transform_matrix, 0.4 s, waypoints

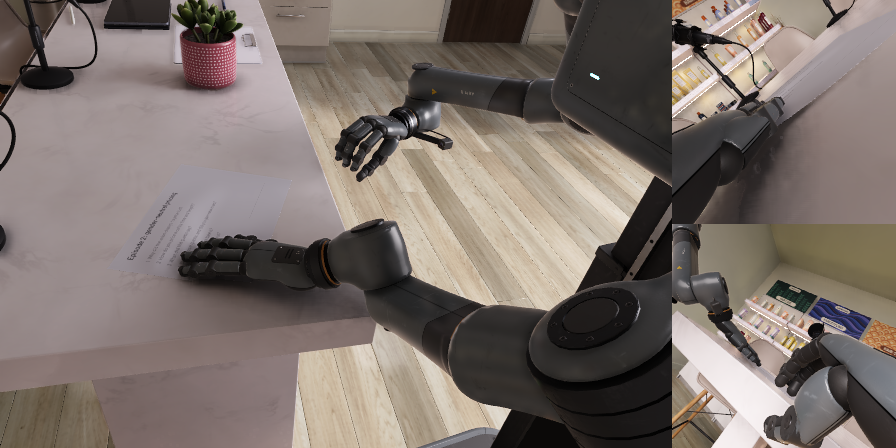R 192 -442 926, 69 33 -65, 58 28 76, 33, tips 17 22 124, 26 71 125, 6 71 125, -15 72 121. L 440 -231 872, 30 -19 -94, -78 52 -35, 29, tips 57 -103 74, 33 -143 95, 6 -155 99, -22 -145 96. Camera 554 279 1419, -33 -72 -62, -93 35 9
right matrix: -0.431 0.583 0.689 0.192 0.902 0.278 0.329 -0.442 0.000 0.763 -0.646 0.926; gripper: 0.033; thumb: 0.017 0.022 0.124; index: 0.026 0.071 0.125; middle: 0.006 0.071 0.125; ring: -0.015 0.072 0.121
left matrix: -0.552 -0.778 0.300 0.440 -0.834 0.519 -0.189 -0.231 -0.009 -0.354 -0.935 0.872; gripper: 0.029; thumb: 0.057 -0.103 0.074; index: 0.033 -0.143 0.095; middle: 0.006 -0.155 0.099; ring: -0.022 -0.145 0.096

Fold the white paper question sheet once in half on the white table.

right matrix: -0.431 0.584 0.688 0.193 0.902 0.278 0.330 -0.443 0.001 0.763 -0.647 0.926; middle: 0.006 0.071 0.124
left matrix: -0.553 -0.792 0.259 0.439 -0.833 0.527 -0.167 -0.229 -0.004 -0.308 -0.951 0.863; gripper: 0.014; index: 0.032 -0.139 0.101; middle: 0.006 -0.145 0.109; ring: -0.021 -0.138 0.104
